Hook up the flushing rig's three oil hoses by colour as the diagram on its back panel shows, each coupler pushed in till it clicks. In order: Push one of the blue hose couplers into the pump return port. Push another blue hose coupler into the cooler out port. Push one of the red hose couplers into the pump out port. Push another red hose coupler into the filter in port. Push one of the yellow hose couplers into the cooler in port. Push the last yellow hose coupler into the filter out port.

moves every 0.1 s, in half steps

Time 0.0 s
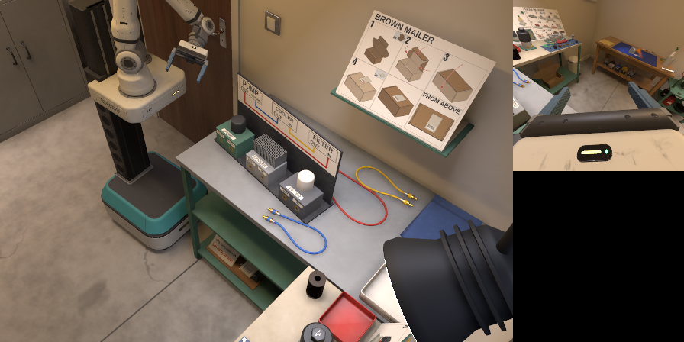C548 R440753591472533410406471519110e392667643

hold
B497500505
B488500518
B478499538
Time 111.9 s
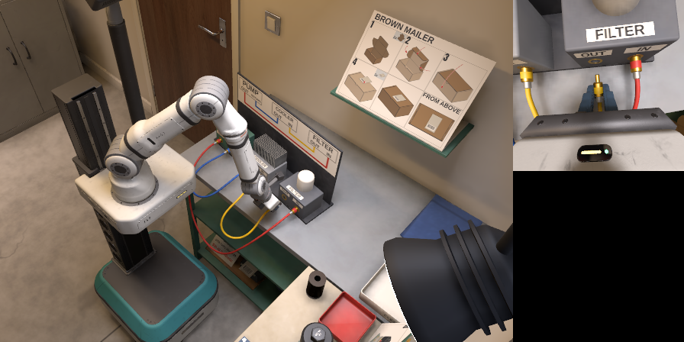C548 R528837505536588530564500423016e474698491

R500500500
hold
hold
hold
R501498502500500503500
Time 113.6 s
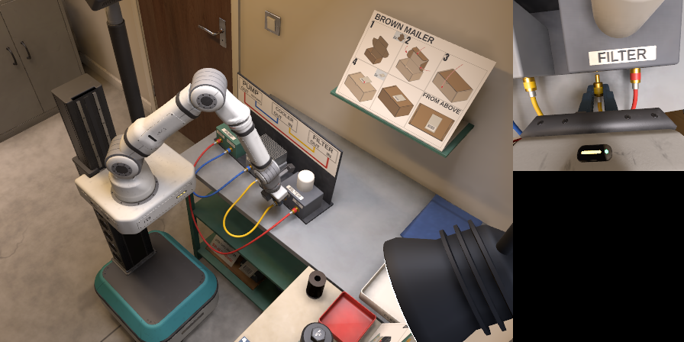C548 R531834508522596519565500424016e473696498

R508500506
R509498508
R509498508
R513500510
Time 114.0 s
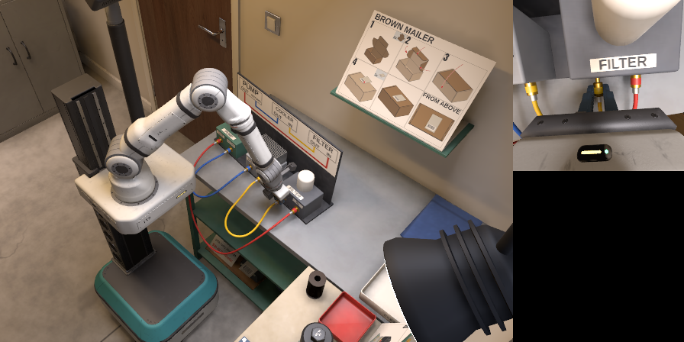C548 R532834510522596519565500424017e474697499

R515500511
R516500513
R516500513
R521500516
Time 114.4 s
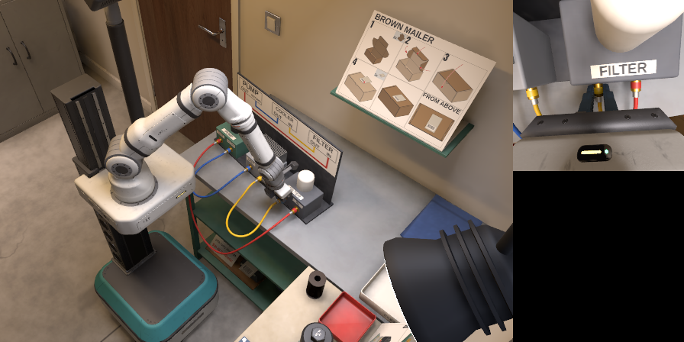C548 R534834511521596518564500424017e475698500

R523500518
R520500515
R520500515
R521500516
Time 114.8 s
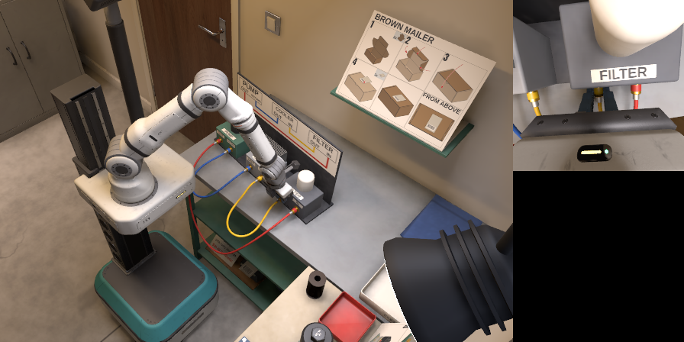C548 R535834511521596518564501423017e475698500

R520500515
R517500511
R513500510
hold
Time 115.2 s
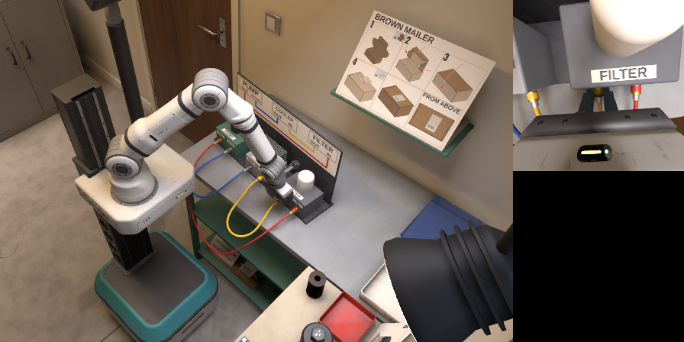C548 R535834511521596518564500424017e475698500

hold
R511500507
R505500503
R503500500
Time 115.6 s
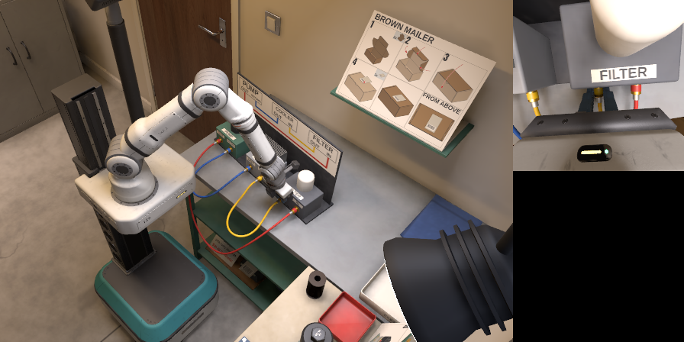C548 R535834511522596519565500424017e475698500

R500500497
hold
R497500497
hold
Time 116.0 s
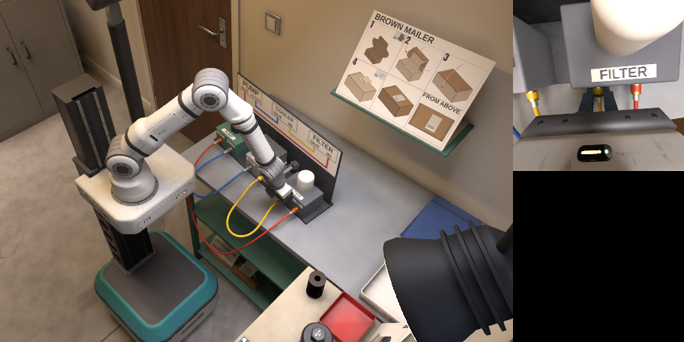C548 R535834511522596519565500424017e475698500

hold
R502500499
R503500500500500500518
hold
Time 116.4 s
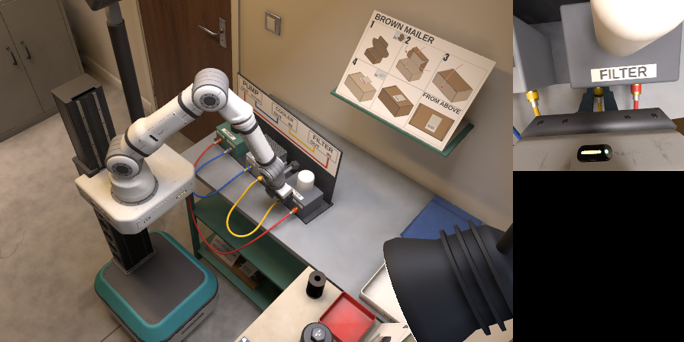C548 R535834511522596519565500424017e475698500

hold
hold
hold
hold
R500498500
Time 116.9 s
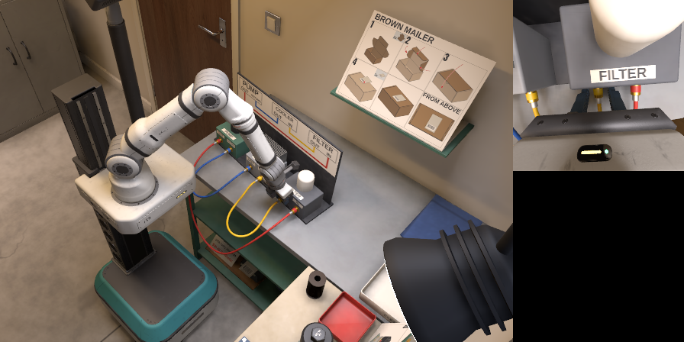C548 R535834511522596519565500424035e475698500

R496494498
R492488494
R488478489
R483468483502502499500
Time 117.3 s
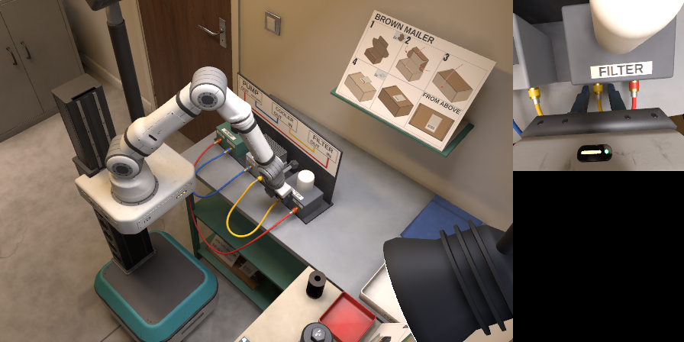C548 R534832510523596519565500424035e473696499

R481458474503504497500
R479450466505506493540
R483444454507508489540
R489440447511510485540
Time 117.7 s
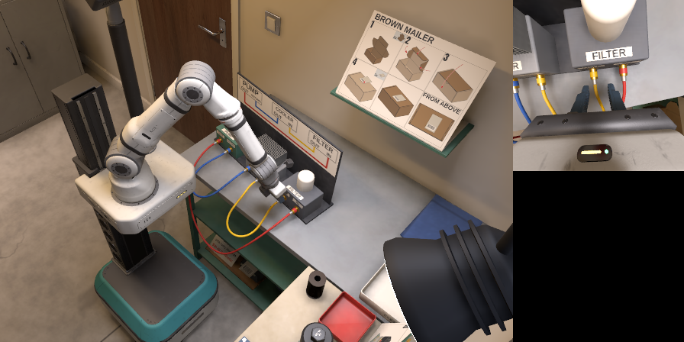C548 R530823504527594521562500422035e464688494

R494436437514512483540
R499434430515514480534
R504434426513516478500
R506436427513516478500
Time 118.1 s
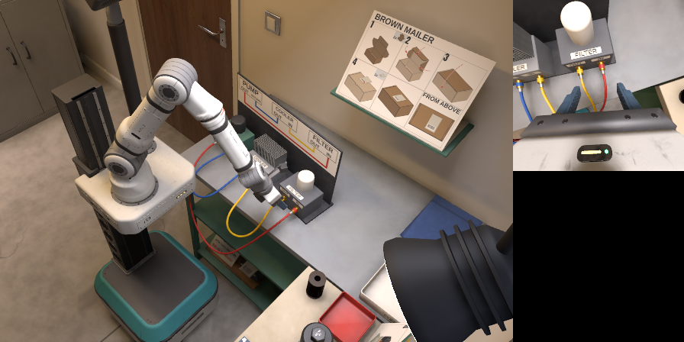C548 R529807488544586527553500415073e452681486

R508444435512514480500
R507454447510510484500
R504468465507508489500
R502480477502506493500
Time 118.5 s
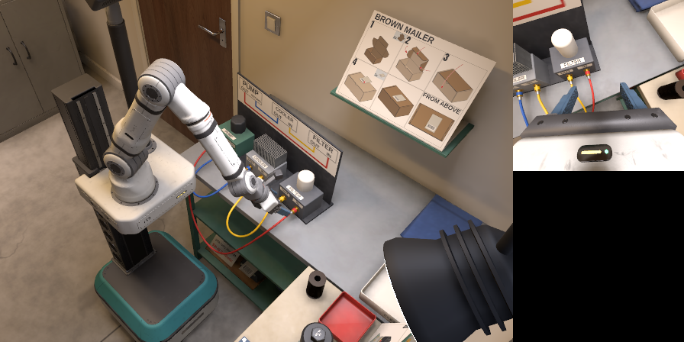C548 R531797477556578529546501411080e445678482

R501490489500502497500
hold
hold
hold
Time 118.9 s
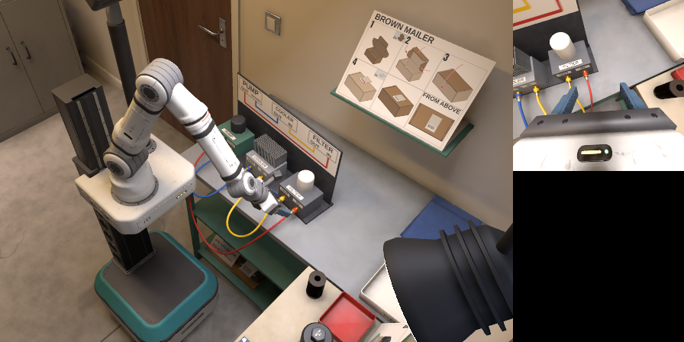C548 R531796475557577529545500411080e444678481

hold
hold
hold
hold
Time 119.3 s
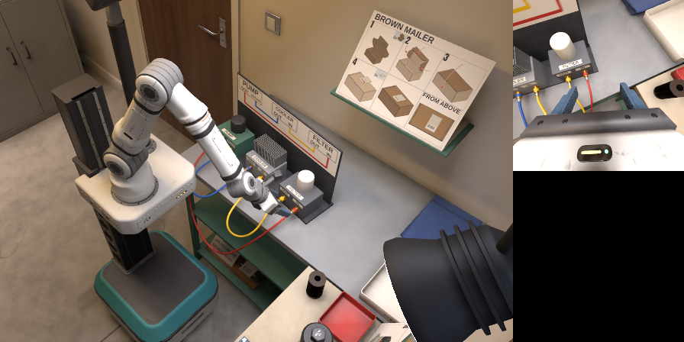C548 R531796475557577529545500411080e444678481

hold
hold
hold
hold
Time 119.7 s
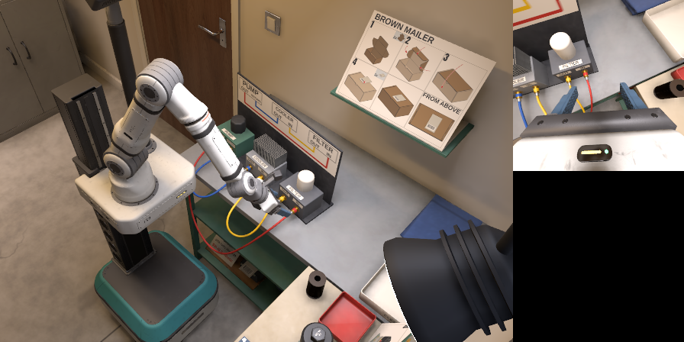C548 R531796475557577529545500411080e444678481

done
